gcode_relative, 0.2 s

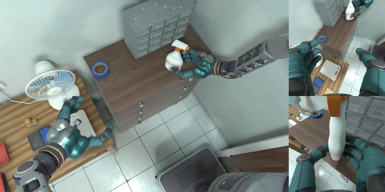R 857 -131 963, 70 47 -54, 56 -83 0, 51, tips 0 -40 231, 37 41 235, 0 39 235, -37 35 234. L 725 453 1202, 44 -62 -64, -88 -44 -18, 147, tips 0 94 232, 37 -82 235, 0 -82 235, -37 -82 235. Camera 434 400 2095, 28 -21 -94, -49 -87 4

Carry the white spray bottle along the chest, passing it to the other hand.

T1 G91 G1 X1.3 Y22.7 Z0.3 A-0.1 B-0.3 C7.4 S36.1
T2 G91 G1 X22.2 Y-39.7 Z3.5 A2.9 B2.0 C-4.5 S128.8
T2 M100 (thumb) 0.0 -5.4 0.2
T2 M100 (index) 0.0 7.8 0.0
T2 M100 (middle) 0.0 7.8 0.0
T2 M100 (ring) 0.0 7.8 -0.1
